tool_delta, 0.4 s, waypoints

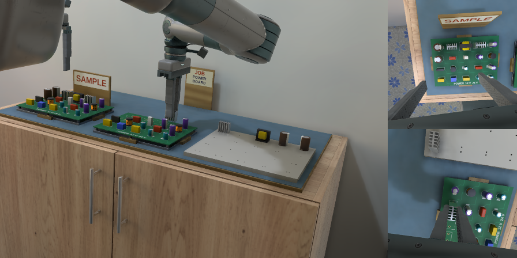R -39 374 1301, 0 100 0, -42 0 -91, 18. L -454 278 1424, 0 100 0, 94 0 -34, 128. Base. Camera 446, 2 31 95, 100 -8 0

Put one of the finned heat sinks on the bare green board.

R500500504500500500495 L500500500 B500500500
